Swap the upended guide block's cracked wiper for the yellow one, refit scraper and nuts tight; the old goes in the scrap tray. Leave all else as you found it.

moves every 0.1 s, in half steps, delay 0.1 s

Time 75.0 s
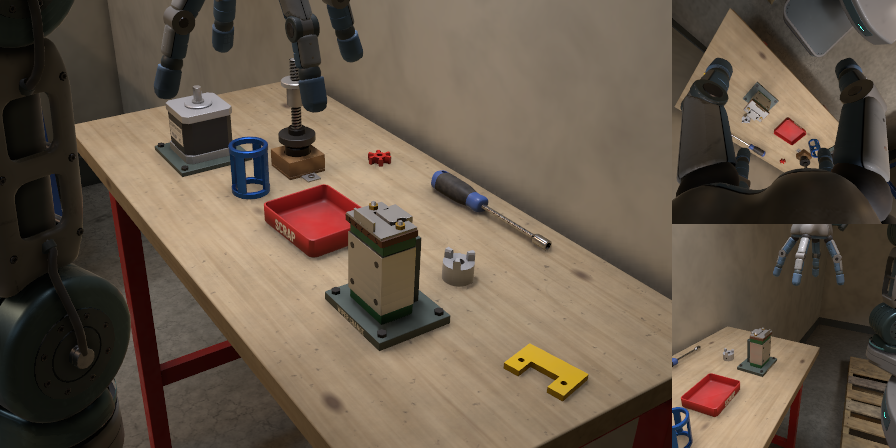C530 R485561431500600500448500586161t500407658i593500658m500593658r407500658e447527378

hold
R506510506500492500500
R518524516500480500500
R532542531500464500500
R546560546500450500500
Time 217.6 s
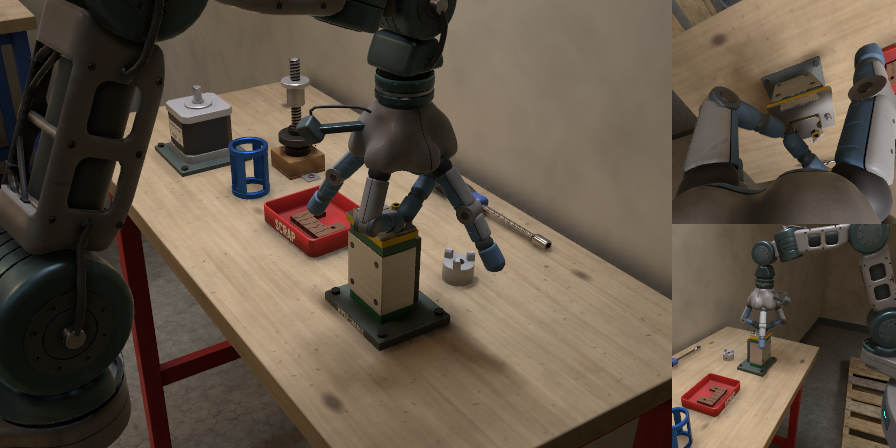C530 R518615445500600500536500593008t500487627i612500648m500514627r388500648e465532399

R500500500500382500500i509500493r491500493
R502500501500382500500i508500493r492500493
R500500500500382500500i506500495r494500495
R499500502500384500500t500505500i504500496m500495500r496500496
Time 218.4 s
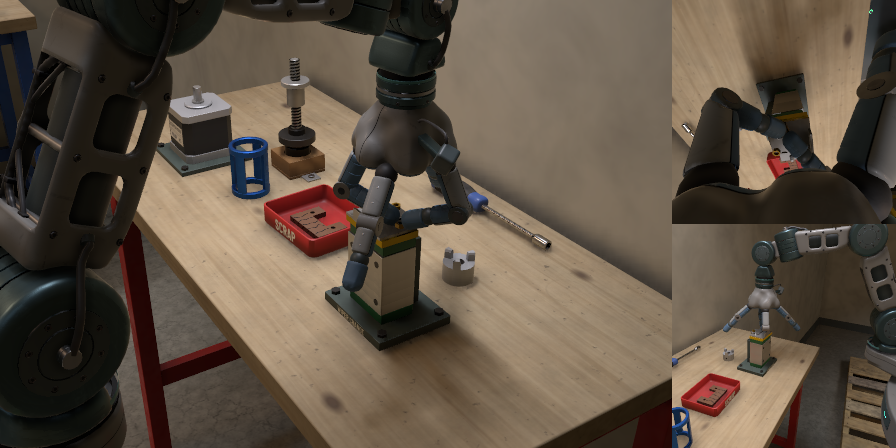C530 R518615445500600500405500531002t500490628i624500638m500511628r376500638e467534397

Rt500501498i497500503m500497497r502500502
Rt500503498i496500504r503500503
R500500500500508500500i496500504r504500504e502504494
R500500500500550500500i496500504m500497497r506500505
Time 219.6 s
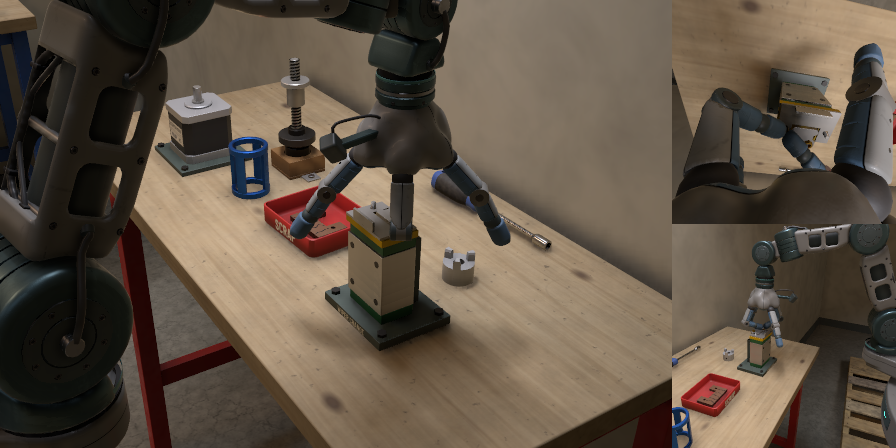C530 R518615445500600500518500598002t500490627i610500649m500511627r392500650e465533399

R500500500500606500500t500504497i497500502m500494495r503500502
R500500500500558500500t500501499i502500499m500498498r499500499
R500500500500500500500t500499500i504500498m500501500r498500498
R500500500500440500500t500496500i503500498m500503500r497500498e509504490
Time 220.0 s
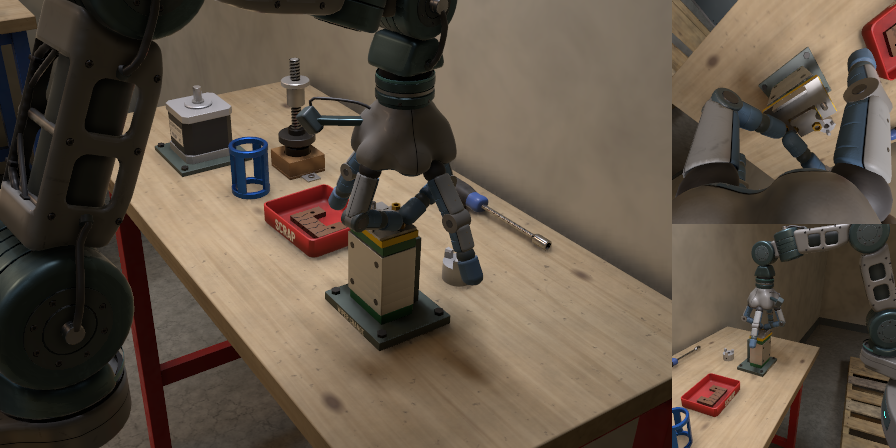C530 R518615445500600500576500565002t500490627i606500652m500511627r396500652e464532401

R500500500500400500500m500504500
R500500500500384500500i503500498r496500498
R499500502500382500500i509500494r491500494
R499500502500382500500i512500491r489500493
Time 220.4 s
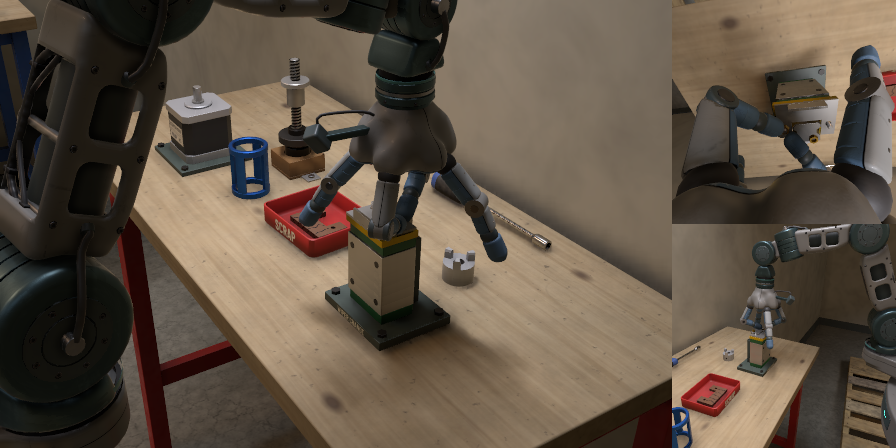C530 R518615445500600500525500597009t500486627i609500650m500514627r393500650e465533399

R501500498500382500500i510500492r489500492
R500500500498382499500i507500494r491500494
R500500500498384499500t500505500i505500495m500495500r493500494
R500500500500394500500
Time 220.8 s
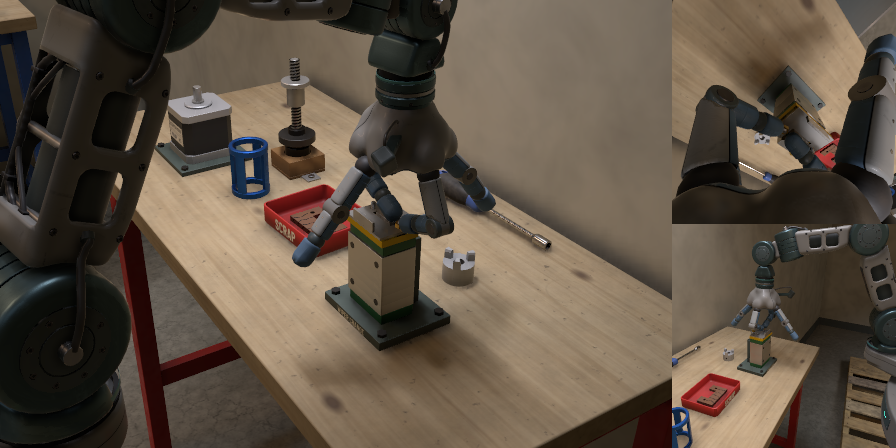C530 R518615445500600500440500580010t500486627i620500641m500515627r381500642e466534398

R500500500500412500500t500505500m500495500
R500500500500450500500t500500499m500495500
R500502500500494500500t500501498m500498497
R500502500500548500500t500502497i498500502m500497496r502500502
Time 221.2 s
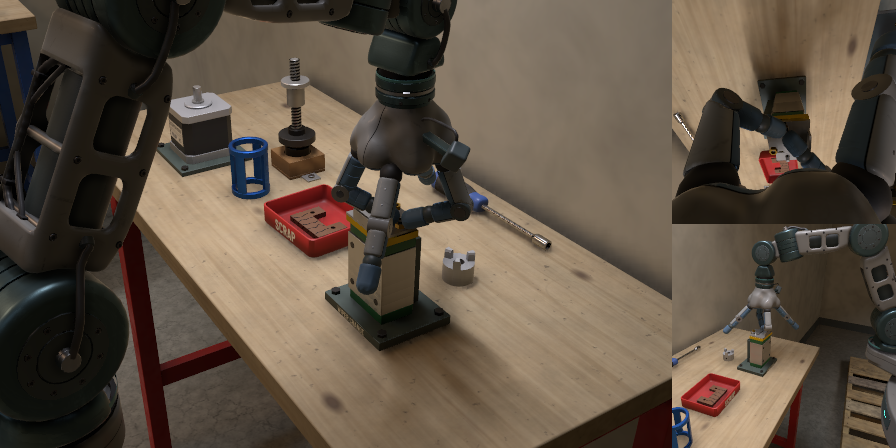C530 R518615445500600500405500530002t500489628i624500639m500510628r377500639e467534397

R501502498500592500500t500503498i496500503m500498497r504500503
R500500500500612500500i495500504m500497497r505500504
R500500500500616500500t500503498i495500505m500496497r505500504
R500500500500616500500i493500505m500495496r507500505e499500502
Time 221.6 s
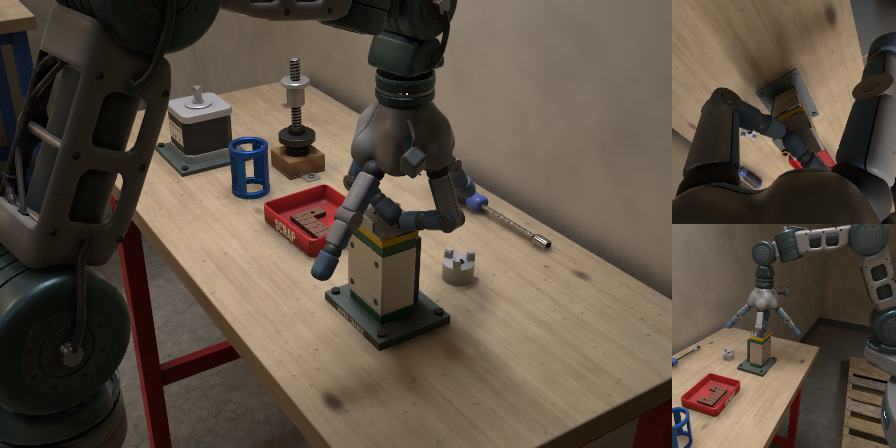C530 R518615445500600500436500576002t500490627i620500641m500511627r380500641e466533398

R500500500500618500500i493500505r507500505
R500500500500618500500t500504497i493500505m500494495r507500505
R500500500500616500500i493500505r507500505
R500500500500616500500i493500505m500493494r507500504
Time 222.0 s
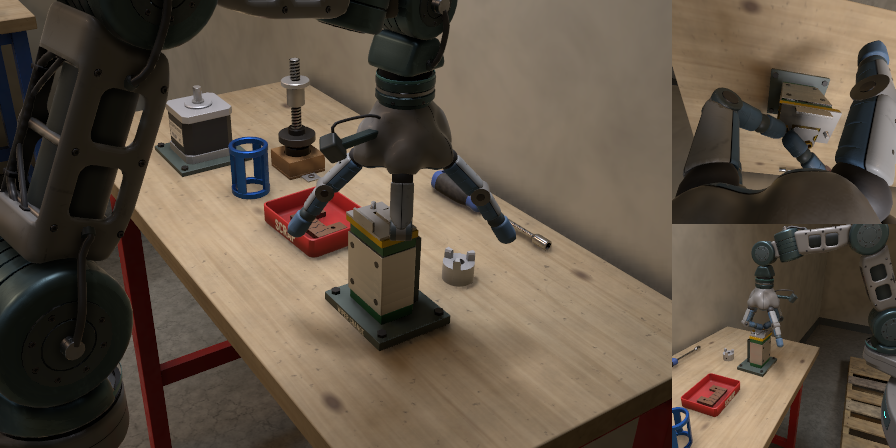C530 R518615445500600500518500598002t500490627i613500647m500511627r387500647e465533399

R500500500500606500500i495500503m500495495r505500503
R500500500500558500500t500501499i501500499m500498498r499500499
R500500500502498501500t500499500i505500497m500501500r495500497
R499500502500440500500t500496500m500504500
